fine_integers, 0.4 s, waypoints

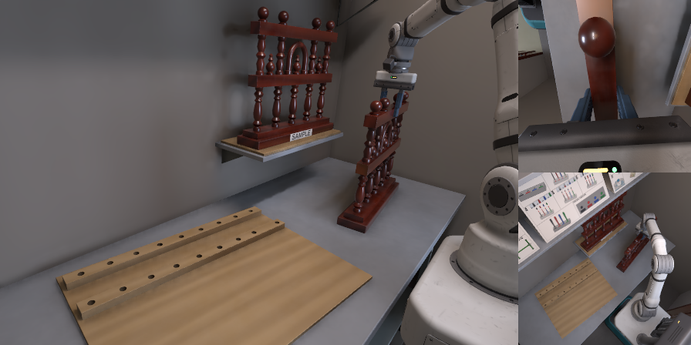R 443 -371 331, 0 0 -100, 99 11 0, 34. Base. Camera 94 684 494, 59 -72 -36, -76 -65 6
44326,-37084,33108,-20949,-23401,-33,3359,0,0,0

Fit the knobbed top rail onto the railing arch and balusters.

44328,-37083,33186,-20961,-23384,-94,5959,74,-6,2
